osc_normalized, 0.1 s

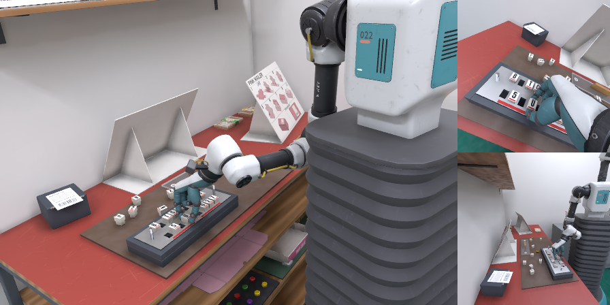R 365 -343 64, 24 11 -97, 33 -94 -2, 12, tips 15 28 124, 15 64 125, 7 46 63, -10 43 56, -22 42 50. Base. Camera 736 485 637, -49 -77 -40, -83 56 -7

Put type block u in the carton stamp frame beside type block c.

[0.000, 0.000, 0.000, 0.000, 0.000, 0.000, 0.65, -0.001, -0.016, 0.000, 0.000, 0.015, 0.000, 0.000, 0.000, 0.000, 0.000, 0.000, 0.000, 0.000, 0.000, 0.000, 0.000, 0.000, 0.000]
